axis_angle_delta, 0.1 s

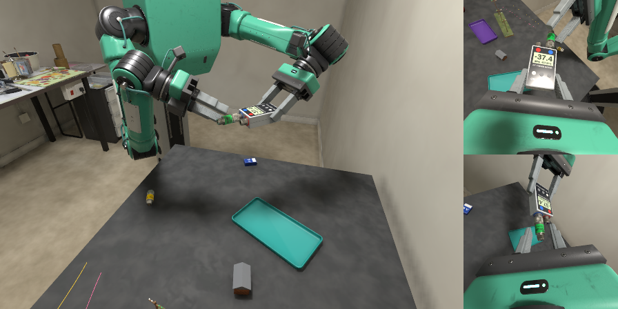R 620 -238 296, 66 61 -42, 64 -17 75, 38. L 675 -128 290, -19 -72 -67, -97 26 0, 55. Camera 1036 -575 538, -62 56 -56, 66 75 1

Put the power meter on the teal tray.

right position: -1.8 -4.1 1.1; rotation: -0.20 -0.97 0.13 0.2
left position: 0.0 0.0 0.1; rotation: -0.94 0.32 0.08 0.3; gripper: 4.5
